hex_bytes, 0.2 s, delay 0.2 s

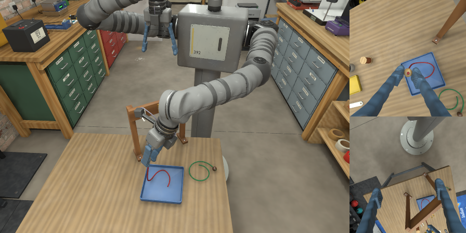R -66 369 850, 0 100 0, 97 0 -24, 124. L -90 572 433, -37 93 2, 56 21 80, 18. Camera 768, 0 66 75, 100 1 0

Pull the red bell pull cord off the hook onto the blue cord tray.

8008008008008008000006849668F67D97F27CAFFF
